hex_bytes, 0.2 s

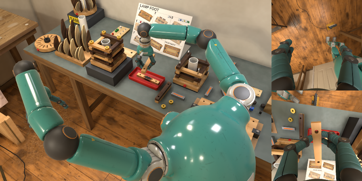R 8 899 1035, 0 100 0, -92 0 39, 18, tips 0 -18 145, 12 18 146, -12 18 146. L -392 754 601, 0 100 1, 84 -1 54, 126, tips 0 75 145, 12 -74 147, -12 -74 147. Base. Camera 1112, -4 73 69, 100 5 0

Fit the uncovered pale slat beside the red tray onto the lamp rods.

6946887C07F9804D69F8D800800800800800800800800800800800800800800800000800800800800800800800800800800800800
